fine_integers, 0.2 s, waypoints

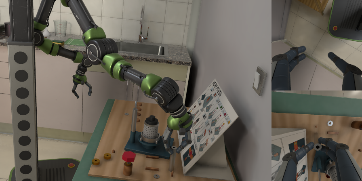R 449 -764 923, -3 1 -100, -98 20 3, 10, tips 0 -14 145, 12 12 146, -12 12 146. L 232 228 742, 24 1 -97, -97 -4 -25, 59, tips 0 39 145, 12 -37 146, -12 -37 146. Base. Camera 5 -1633 1500, 28 89 -35, 96 -27 9
44892,-76355,92273,19734,-24245,-440,955,0,-1439,14451,1152,1240,14638,-1151,1211,14599,23207,22766,74166,-21338,20364,-2502,5948,0,3916,14515,1151,-3742,14646,-1152,-3742,14646,0,0,0

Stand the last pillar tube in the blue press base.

44885,-76351,92298,19734,-24245,-432,0,0,-911,14284,1151,670,14423,-1151,713,14409,23187,22767,74173,-21346,20366,-2518,5959,0,3941,14517,1152,-3779,14650,-1151,-3779,14650,-6,-8,1
